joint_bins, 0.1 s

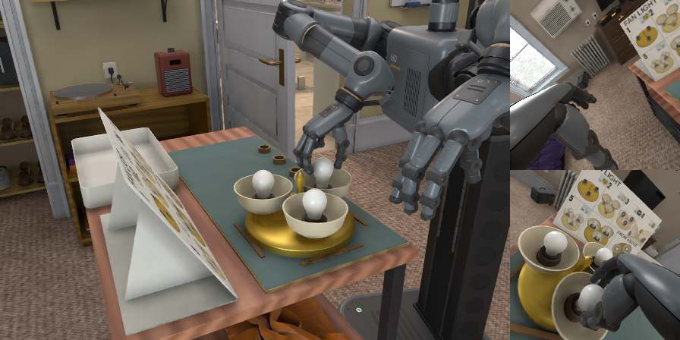R joints 105 24 -87 125 63 -88 121, 377 161 129, 0 0 -100, 100 9 0, 52, tips 16 12 123, 27 80 125, 6 81 125, -13 41 62. L joints -23 66 64 121 74 -100 21, 351 572 277, 0 0 -100, -94 -35 1, 96, tips 17 13 122, 29 -106 123, 6 -107 125, -18 -107 121. Torso joints 580. Camera 630 1012 518, -11 -90 -41, -99 13 -3

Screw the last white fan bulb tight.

122 141 127 133 119 154 90 139 128 128 128 128 128 128 128 128 128 128 128 129 128 128 128 128 128 128 128 255 128 128 128 128 128 128 128 128 128 128 128 128 128
